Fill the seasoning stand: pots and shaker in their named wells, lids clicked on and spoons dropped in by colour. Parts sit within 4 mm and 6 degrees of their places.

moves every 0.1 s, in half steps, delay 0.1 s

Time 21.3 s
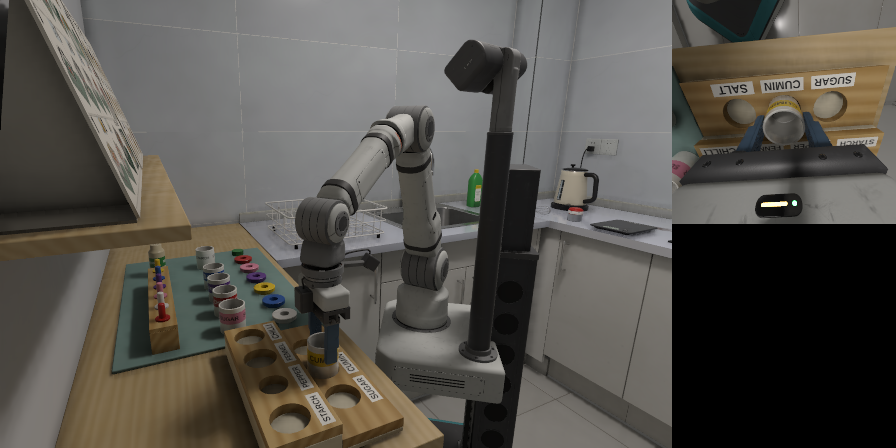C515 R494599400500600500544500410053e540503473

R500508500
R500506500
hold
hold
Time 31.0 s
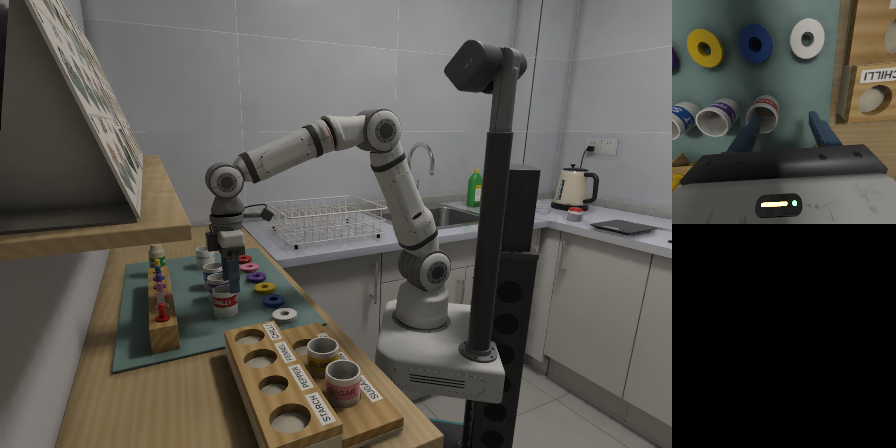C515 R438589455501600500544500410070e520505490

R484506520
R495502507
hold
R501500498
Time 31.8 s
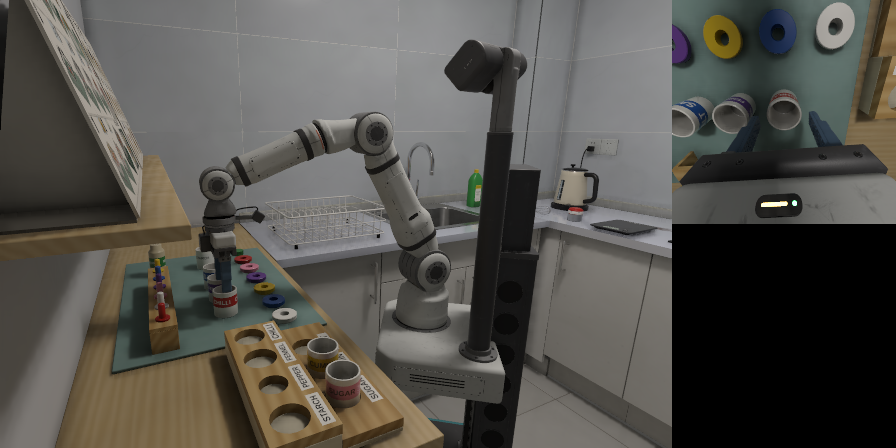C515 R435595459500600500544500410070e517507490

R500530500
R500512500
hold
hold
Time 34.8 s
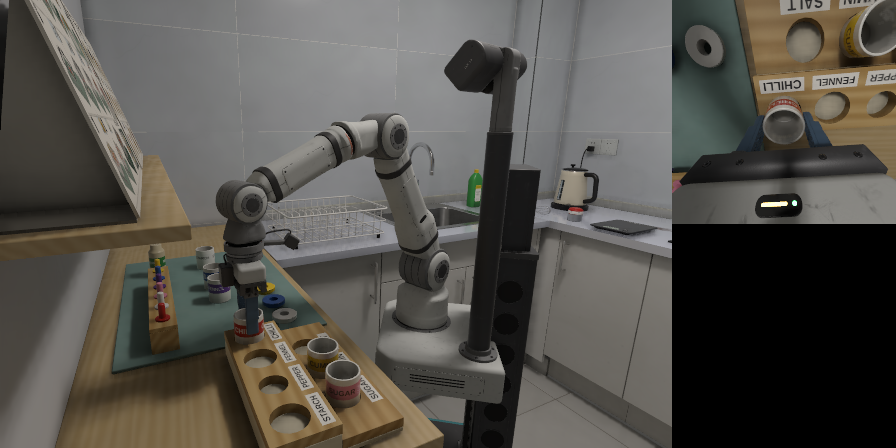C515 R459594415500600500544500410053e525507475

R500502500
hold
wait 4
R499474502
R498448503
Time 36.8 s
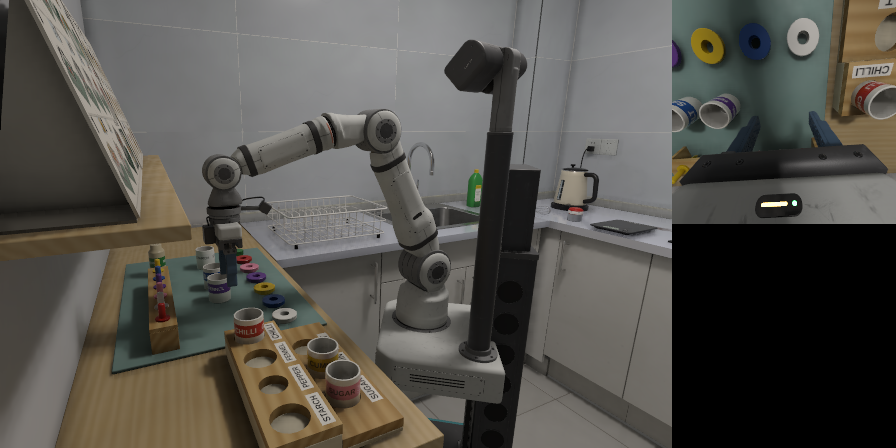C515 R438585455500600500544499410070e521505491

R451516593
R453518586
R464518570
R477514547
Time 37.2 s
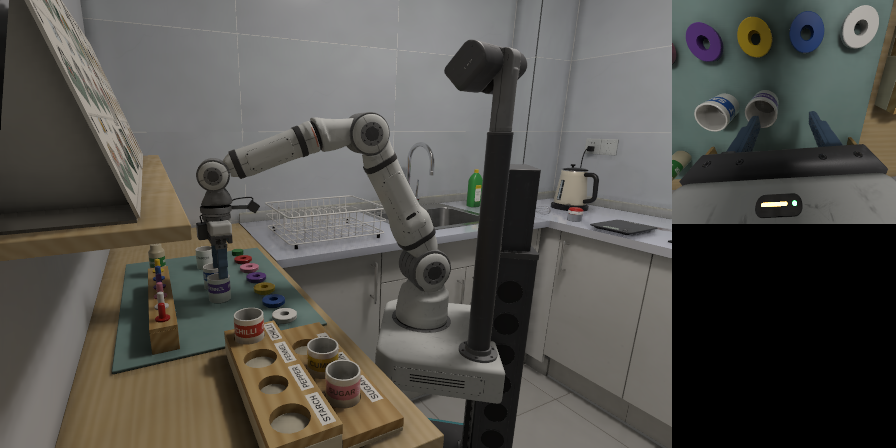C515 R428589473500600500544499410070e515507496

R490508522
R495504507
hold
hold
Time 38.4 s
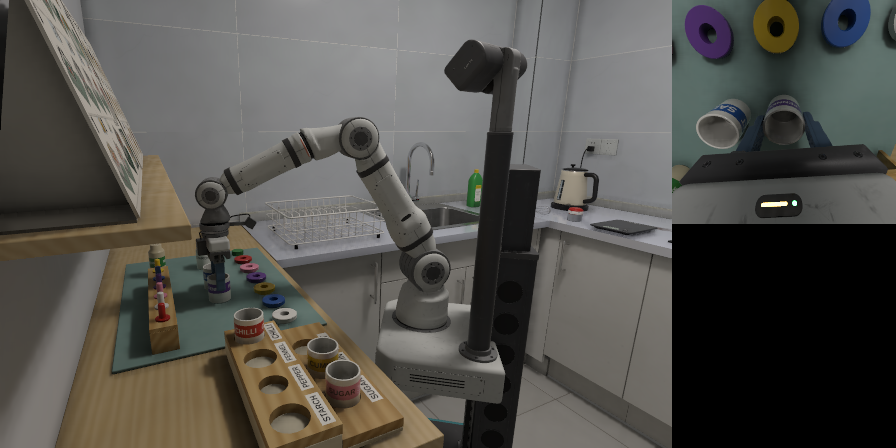C515 R426600478500600500544500410053e511509496

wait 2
R502476497
R507450490
R518428471
R528424449
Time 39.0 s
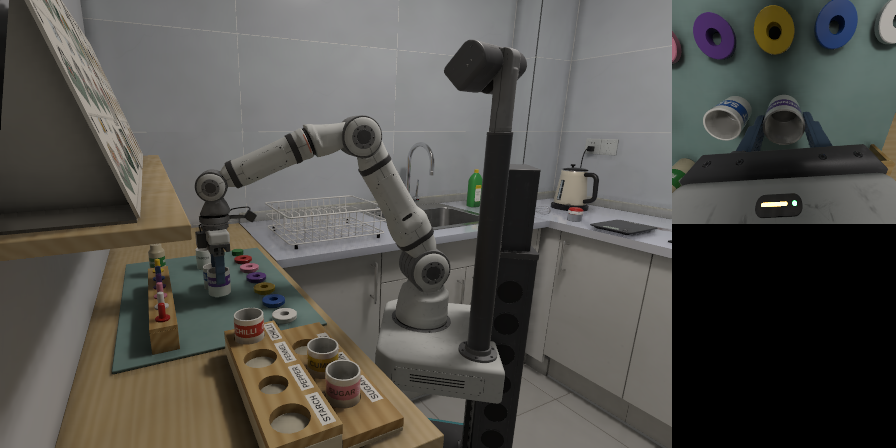C515 R428592475500600500544500410053e515507496

R537432428
R543444416
R546456408
R547464406
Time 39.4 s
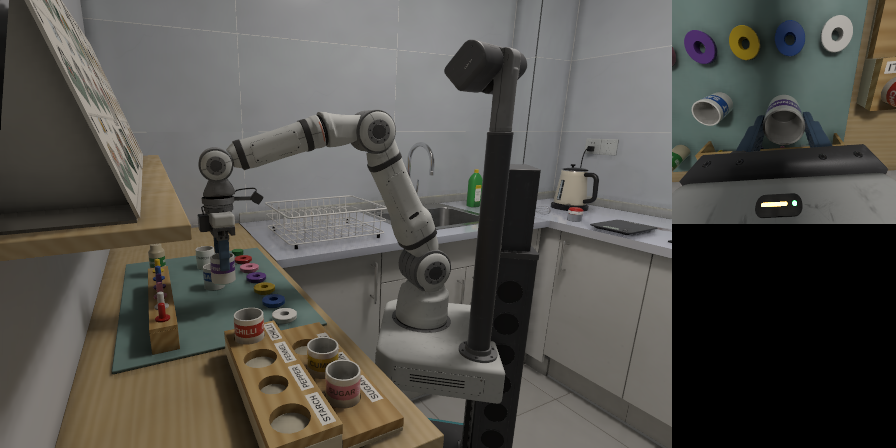C515 R436579459500600500544500410053e522504491

R550472406
R550476406
R550476403
R550476403
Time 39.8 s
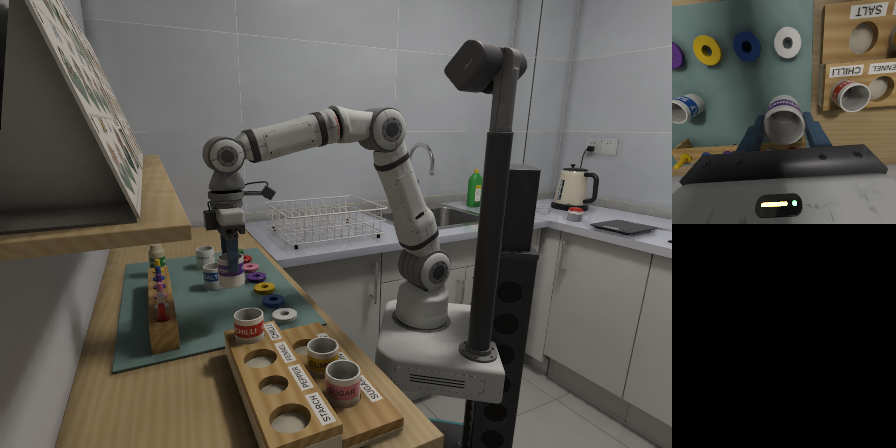C515 R447574439500600500544500410053e526504486

R548476405
R548478405
R550486403
R550496403
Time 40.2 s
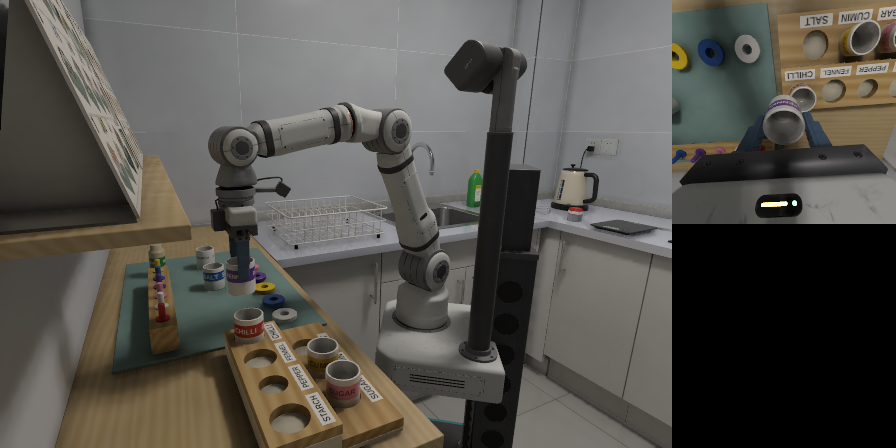C515 R457570419500600500544500410053e528505478

R549512407
R543530416
R534554433
R522568454
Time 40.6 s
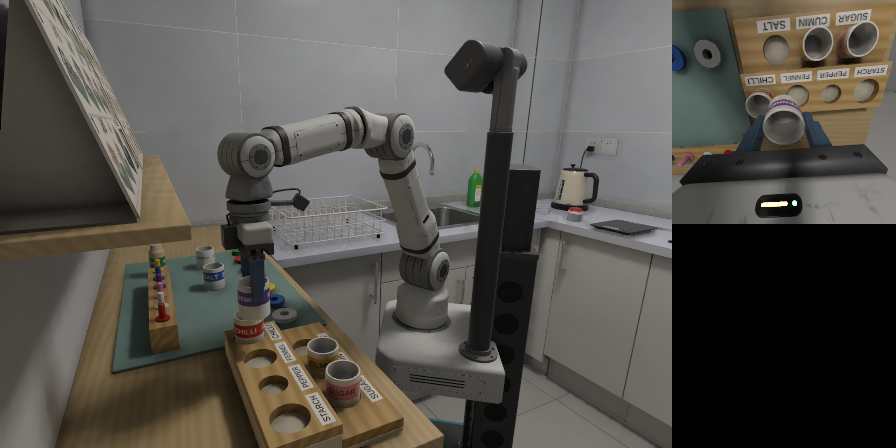C515 R466576401500600501544501410053e528508470

R511564476
R505548489
R504526498
hold
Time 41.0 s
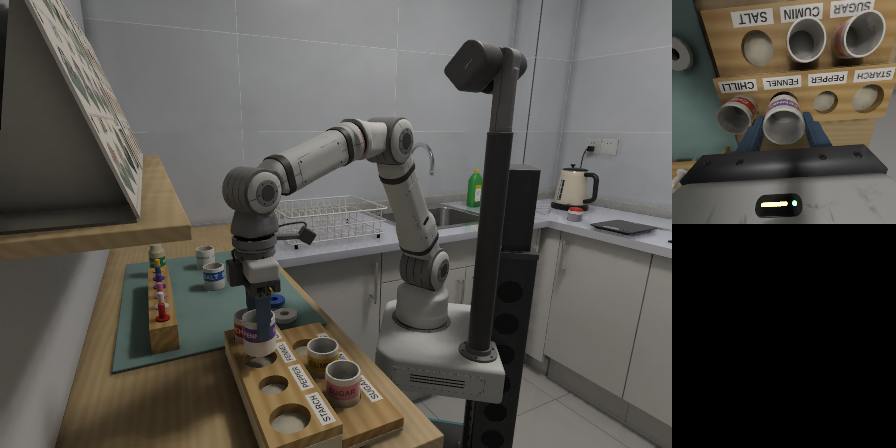C515 R468587398500600500544500410053e527509467

hold
hold
R497506501
R496516499
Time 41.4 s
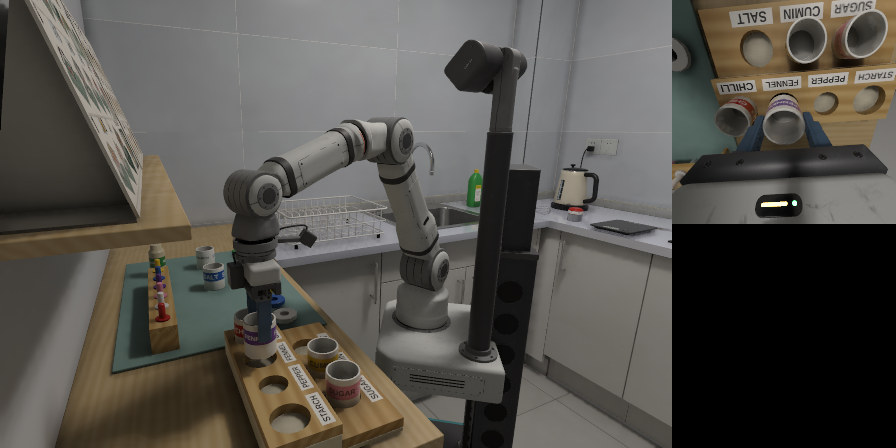C515 R468587398500600500544500410053e527509467

R496526499
R498528499
R502522501
R502516501500500500511
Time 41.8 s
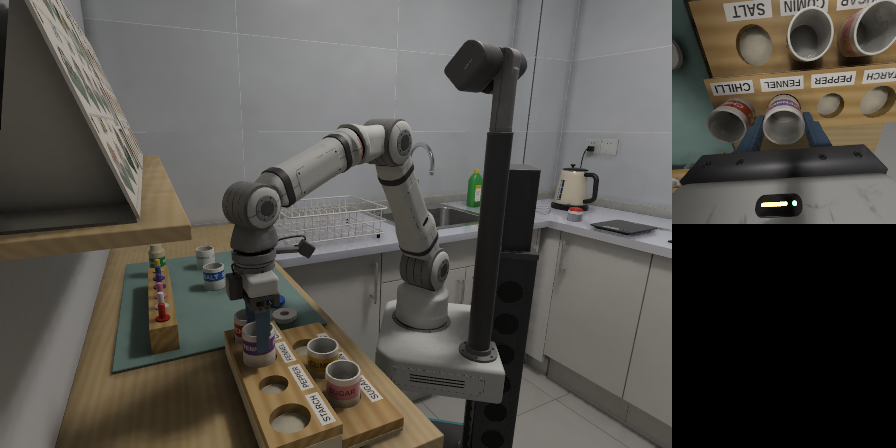C515 R467592398500600500544500410053e526510466

R500510500
hold
R500502500
hold
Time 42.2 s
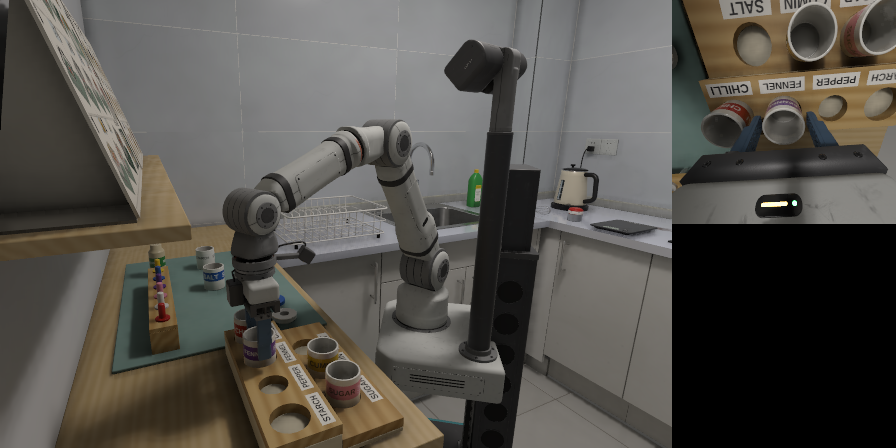C515 R467594398500600500544500410064e526510466

hold
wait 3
R500474500
R499448502
R495434511
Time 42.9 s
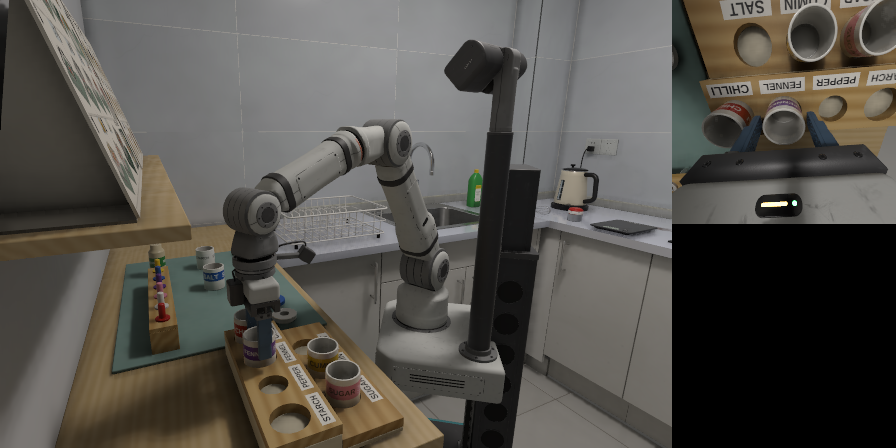C515 R467591398500600500544500410064e527510467

R487442525500500500506
R474456552
R461470578
R454486595
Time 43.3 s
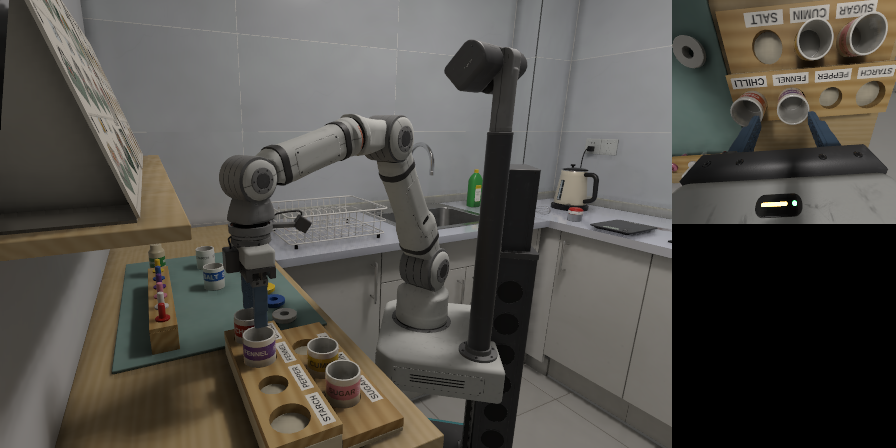C515 R463580405500600500544500410070e527507473

R451498600
R450506601
R448510600
R449512599
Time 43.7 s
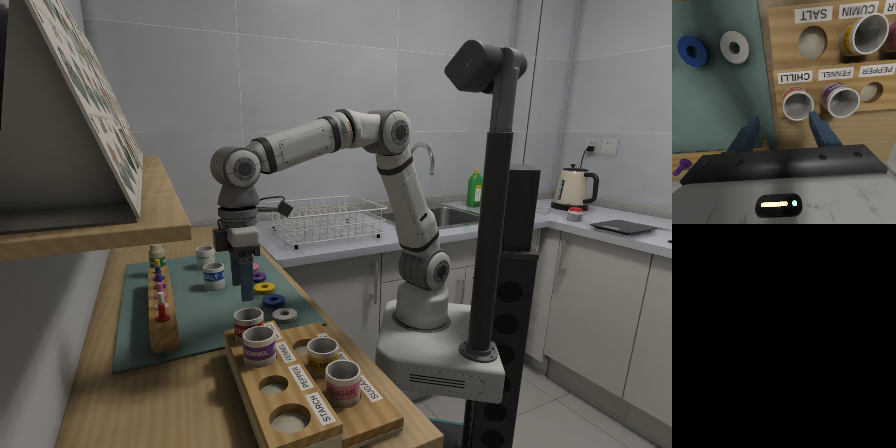C515 R454579423500600500544500410070e527505480

R449512599
R450514601
R450514601
R451514600
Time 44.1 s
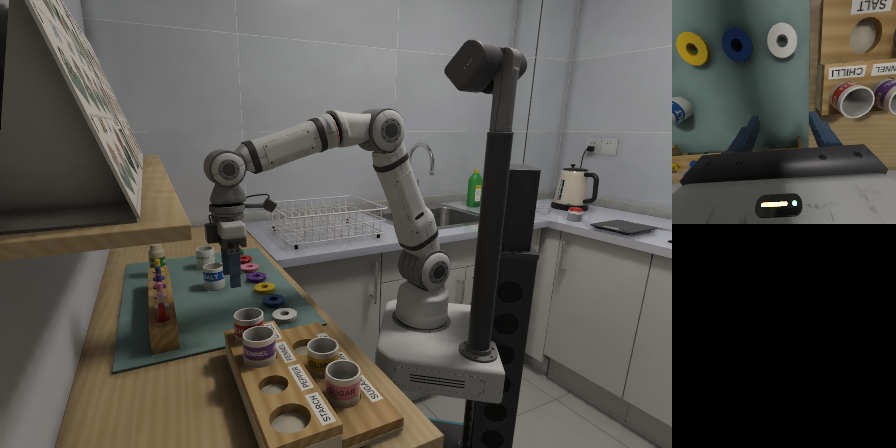C515 R442582447500600499544499410070e523504489

R451514600
R451514600
R449512599
R449512599
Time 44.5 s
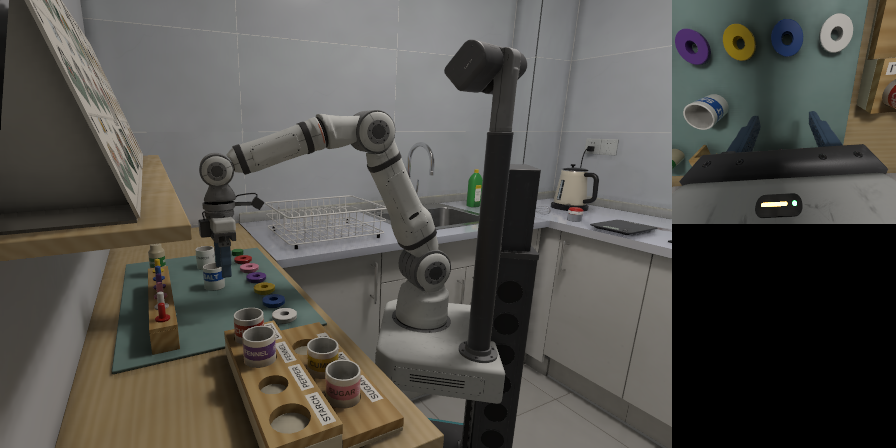C515 R432585468500600499544499410070e518506494

R451514600
R452516598
R454516592
R463516572
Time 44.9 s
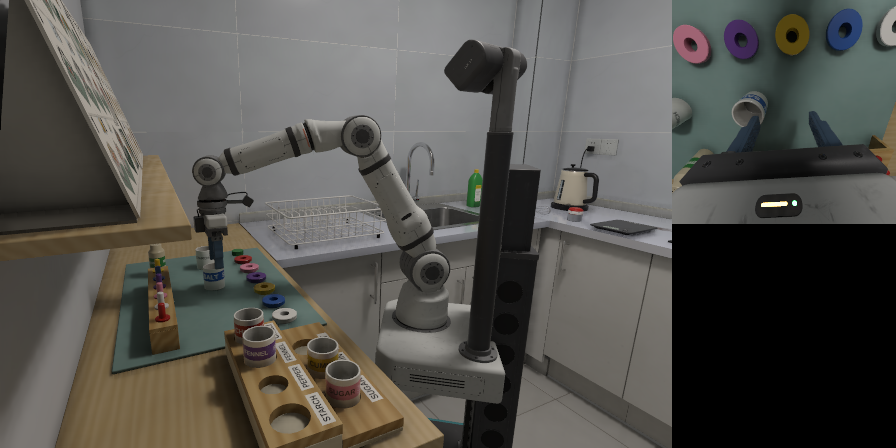C515 R421588488500600499544499410070e510509501

R476512549
R490506522
hold
R500500500
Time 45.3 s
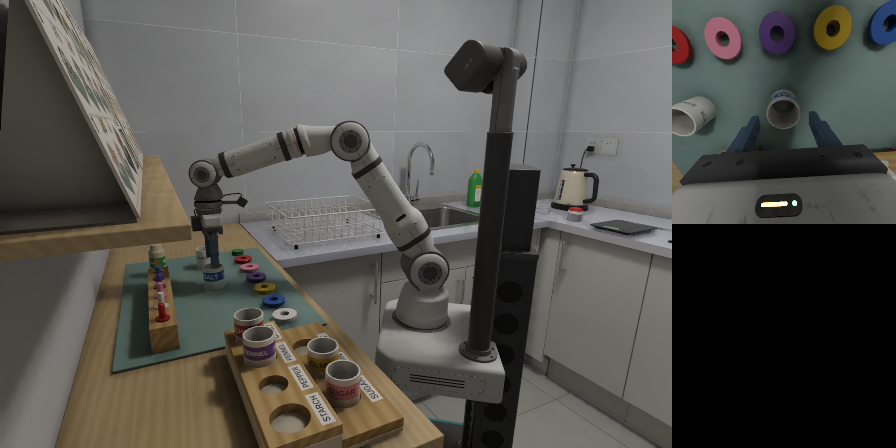C515 R417591497500600500544499410070e507511503

hold
R500504500
R501530498
R500554500500500500473
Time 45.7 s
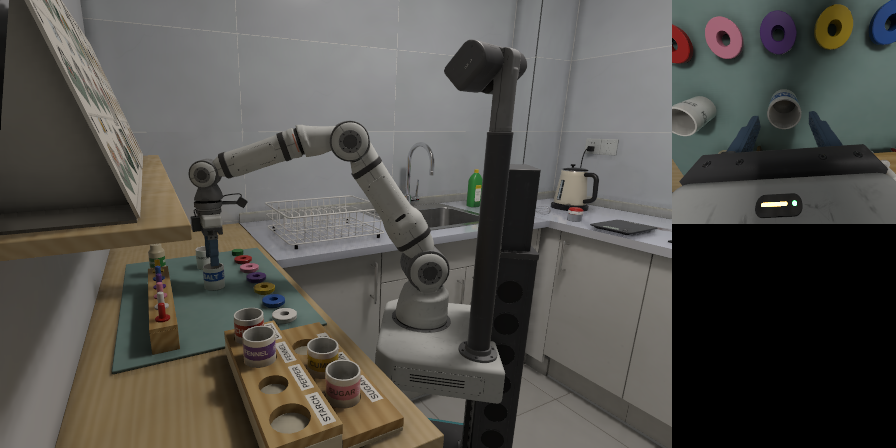C515 R417591497500600500544500410070e507511503

R500552500
R500532500
R502512501
R500504500
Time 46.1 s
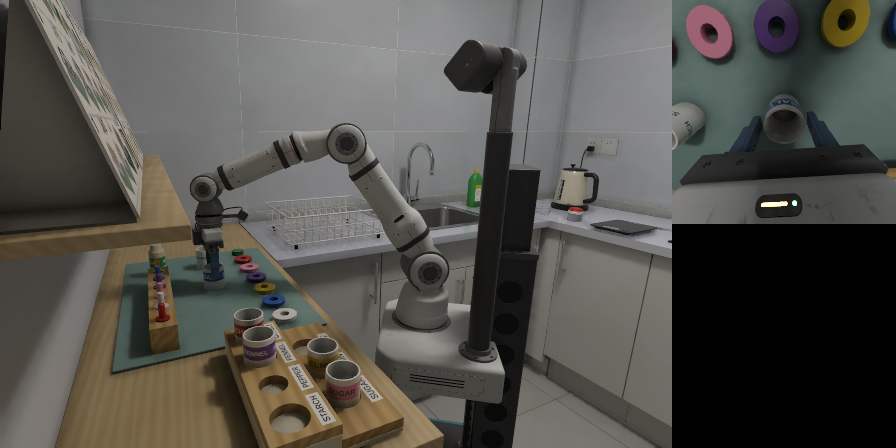C515 R417600497500600500544500410060e505512503

hold
R500500500
hold
hold
R506486495
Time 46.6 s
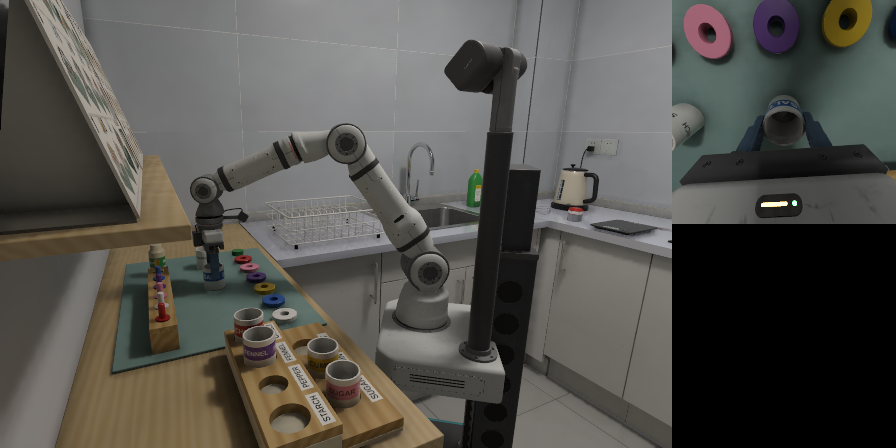C515 R417601497500600500544500410053e505512503

R514470483
R536462459
R557466435
R570472419
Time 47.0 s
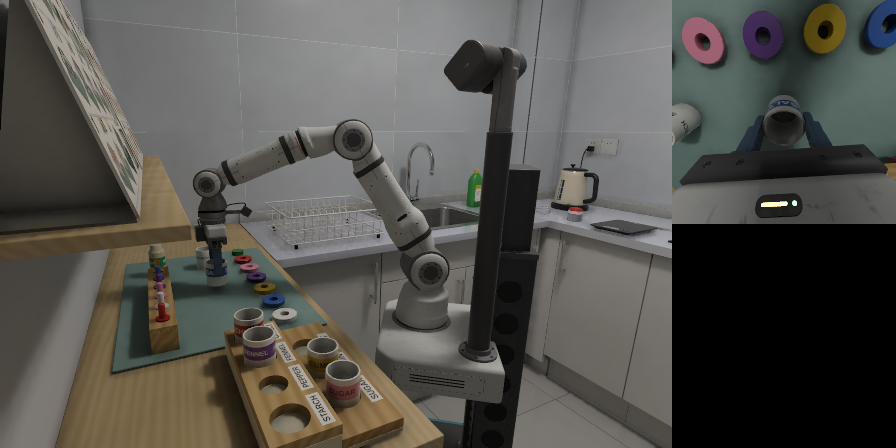C515 R422595491500600500544500410053e509510501

R573476414
R573480414
R574480413
R576480414
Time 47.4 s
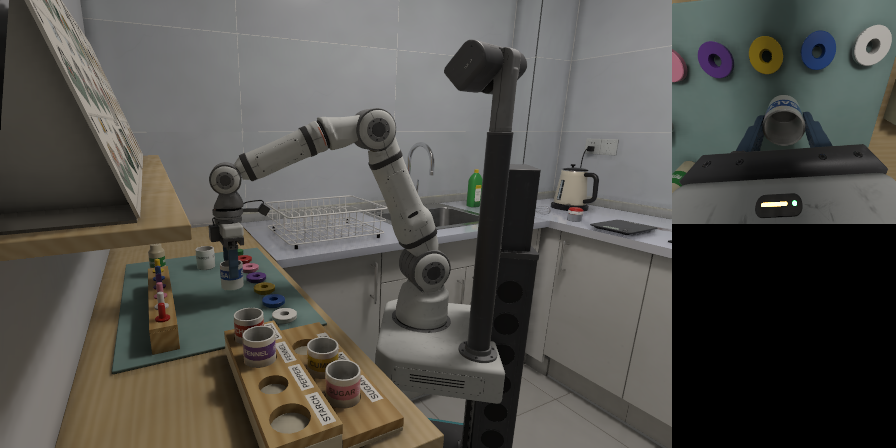C515 R439590471500600500544500410053e524503496

R576480414
R574480413
R574480413
R574480413
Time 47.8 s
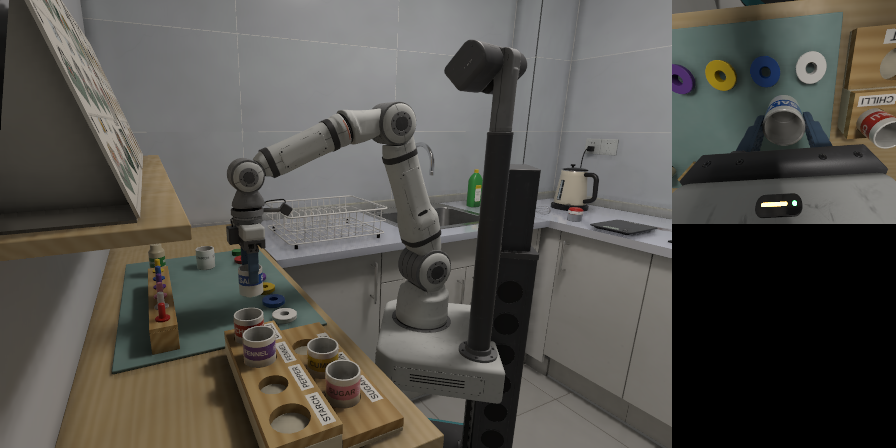C515 R455586453500600500544500410053e535500493

R574480413
R574480413
R574484413
R574494413
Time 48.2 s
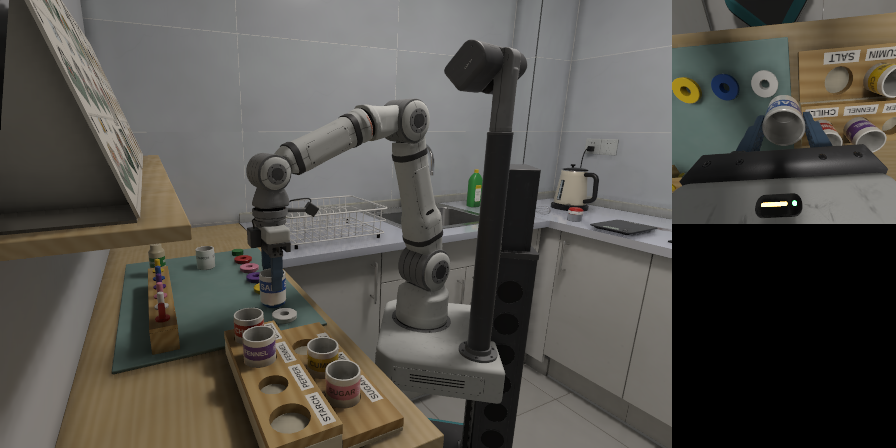C515 R471582435500600500544501410053e541498491

R573506414
R564526425
R551542440
R529550464
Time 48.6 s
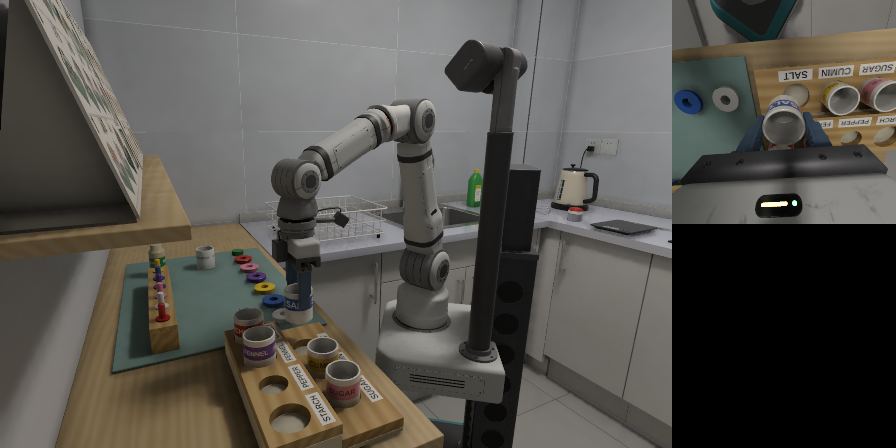C515 R484587420500600500544500410053e543499486

R514546483
R503526495
hold
R500500500
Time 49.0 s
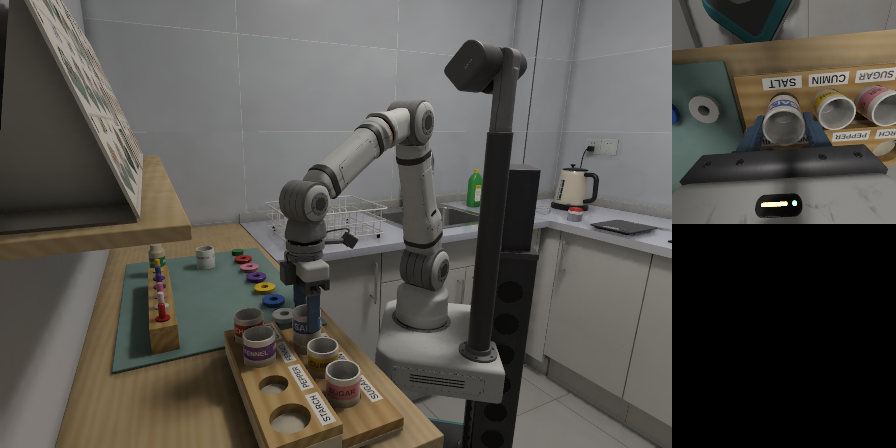C515 R486593418500600500544500410053e542500484

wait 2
R498508499
R498518499
R498526499
R500528500
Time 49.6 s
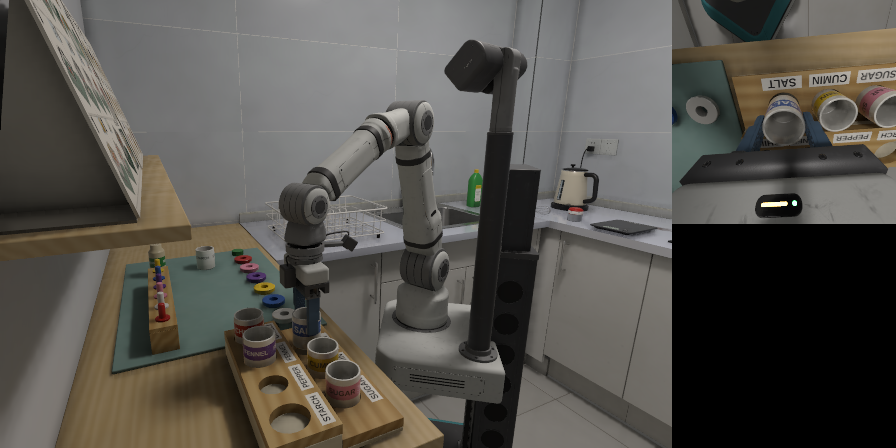C515 R486596417500600500544500410053e541500483

R502524501
R500516500500500500511
R500508500
R500506500
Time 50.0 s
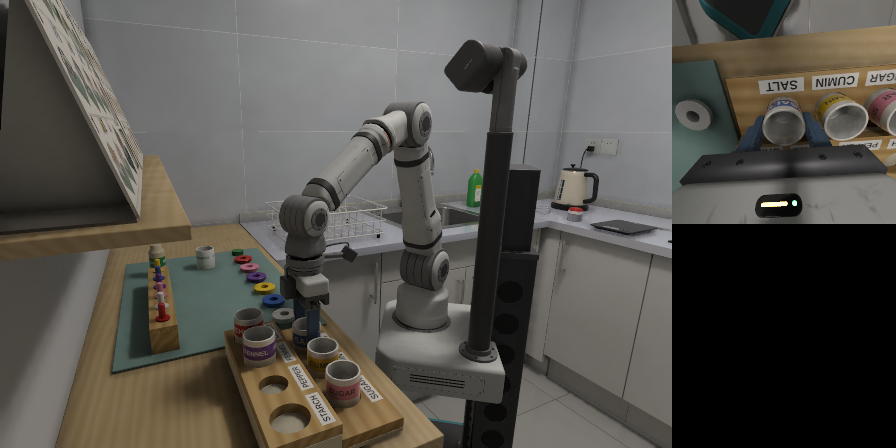C515 R486600417500600500544500410053e540501481

hold
hold
hold
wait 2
R499474502
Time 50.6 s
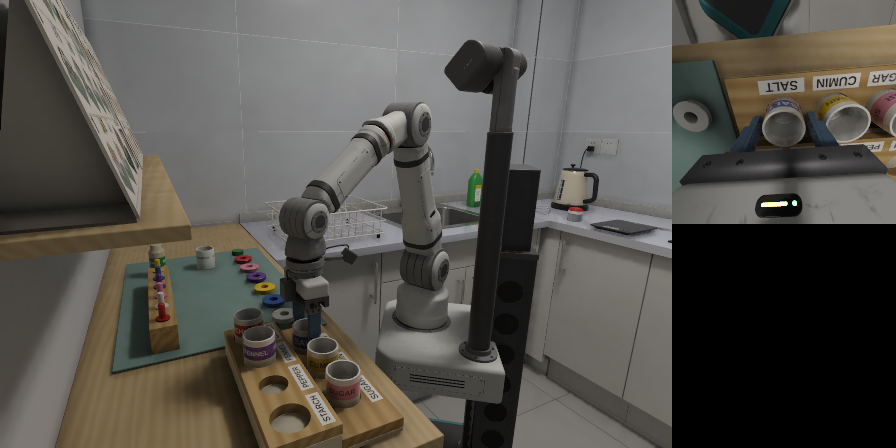C515 R486601417500600500544500410064e540501481

R497446505
R490426515
R480424530500500500506
R463440550
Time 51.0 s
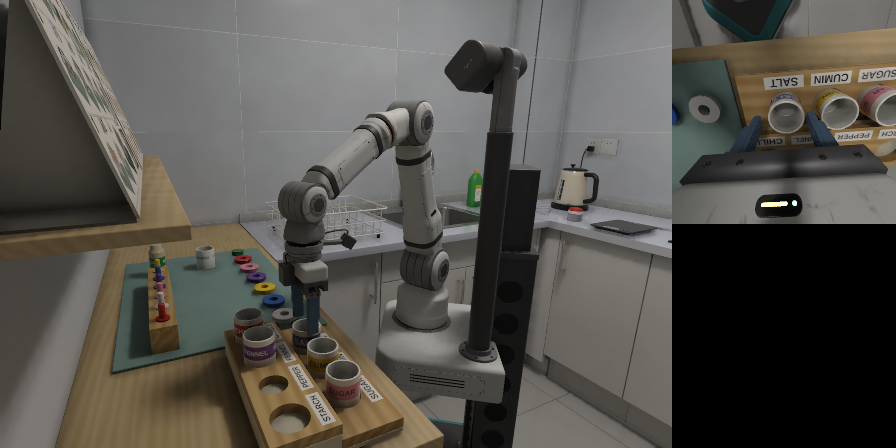C515 R484590419500600500544500410064e543499486

R450462570
R439484582
R436498590
R435504591
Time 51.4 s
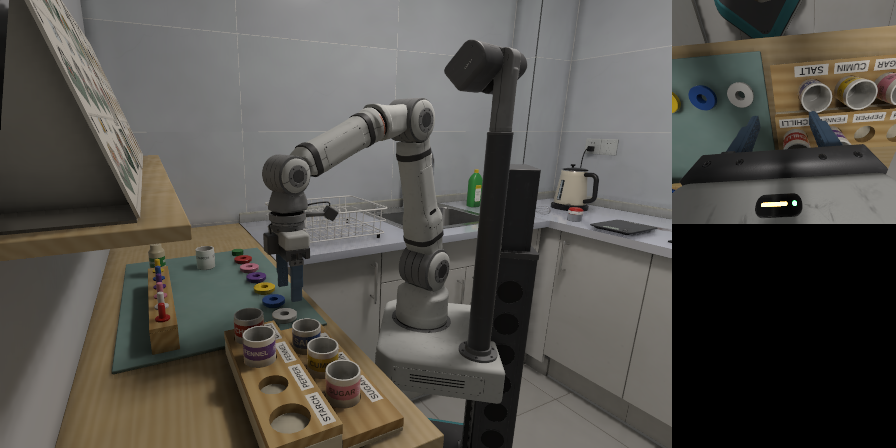C515 R473583434500600500544500410070e542498492

R433504590
R433504590
R433504590
R433504590
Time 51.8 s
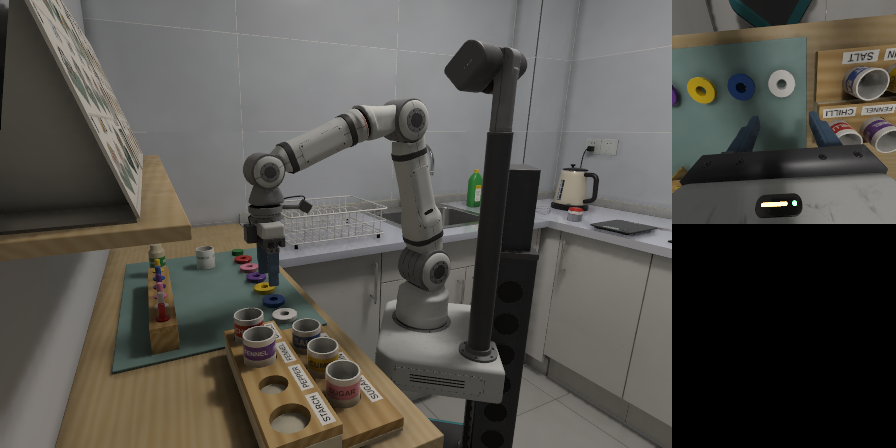C515 R460584453501600499544499410070e538499495

R433504590
R432504592
R434504593
R435504591
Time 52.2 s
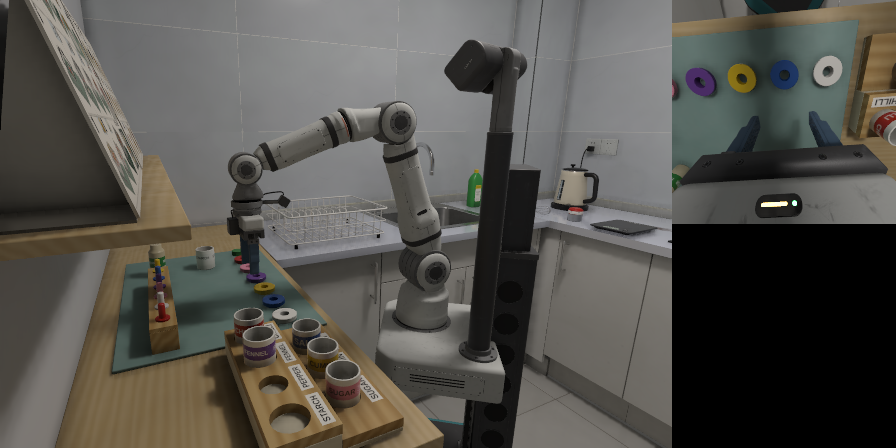C515 R445584472501600499544499410070e530500498

R433504590
R433504590
R433504590
R433504590
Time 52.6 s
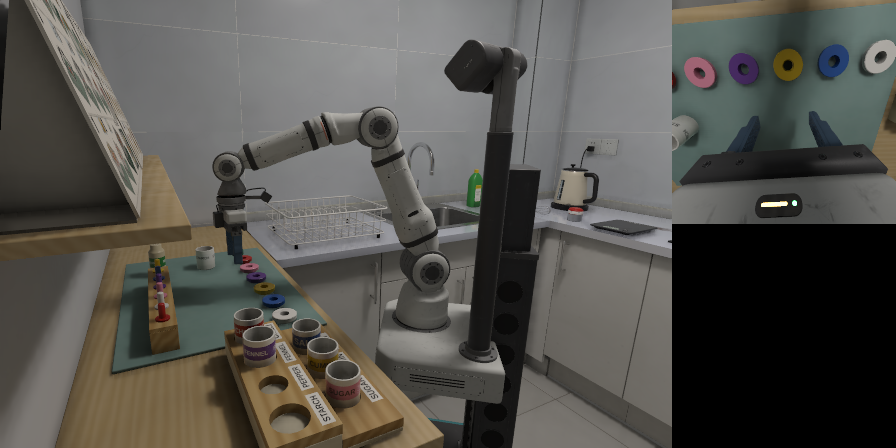C515 R431585491501600499544499410070e519504502

R433504590
R435504591
R435504591
R434504588
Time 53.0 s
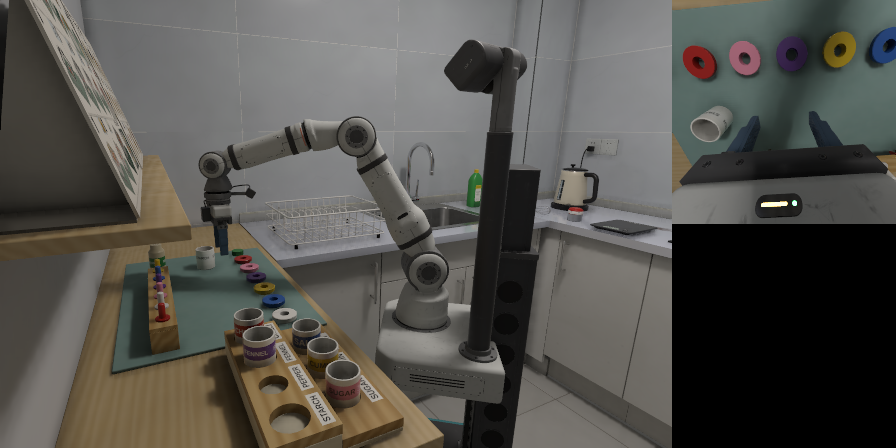C515 R419586507501600499544499410070e510509507

R434506588
R437510588
R441514583
R454518563
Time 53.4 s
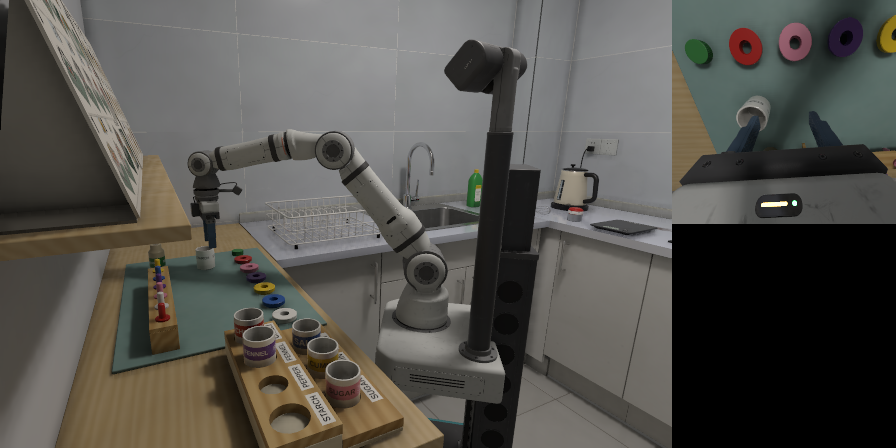C515 R404588528501600499544499410070e494522516

R470518540
R488510518
hold
R500500500
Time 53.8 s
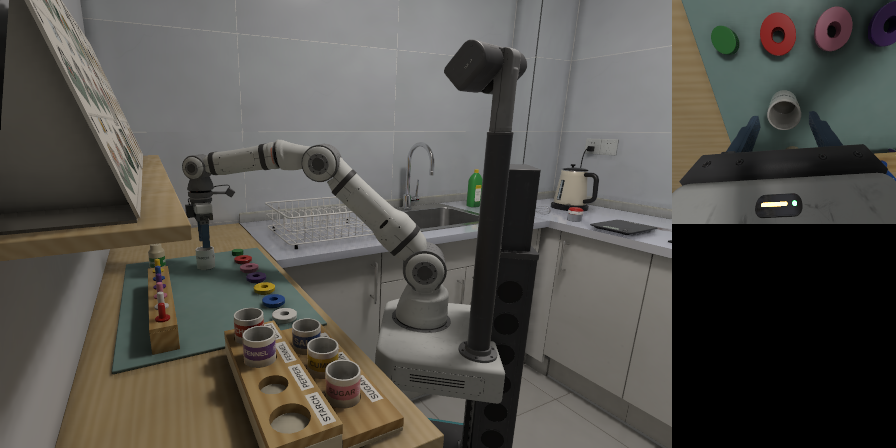C515 R398591536501600500544499410070e490526519

hold
R500504500
R501528496
R499552494500500500473
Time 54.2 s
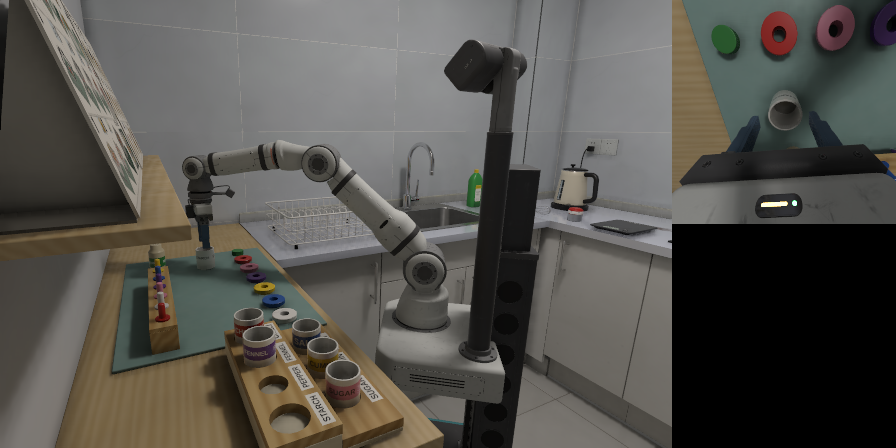C515 R398593535500600500544500410070e489526519

R499550497
R500530500
R503512499
hold
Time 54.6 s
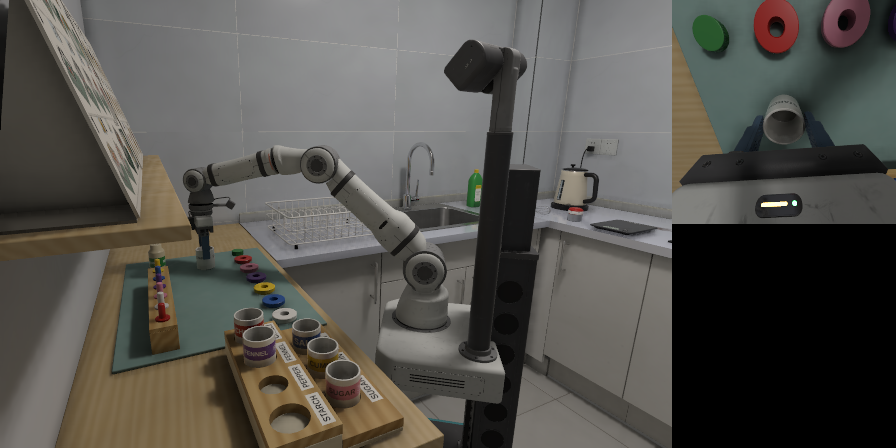C515 R398600535500600500544500410054e489527519

hold
R500502500500500500500
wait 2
R502476494
R506450487
R519428465
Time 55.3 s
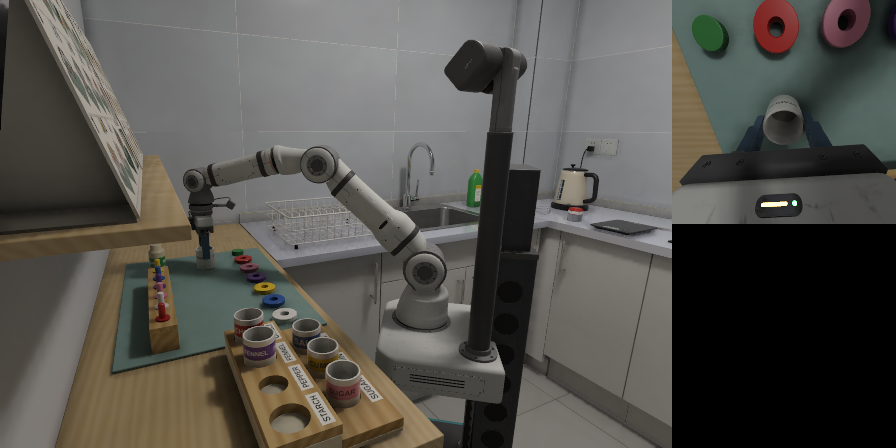C515 R398598534500600500544500410053e490526518

R530428443
R540438421
R546454408
R549470400
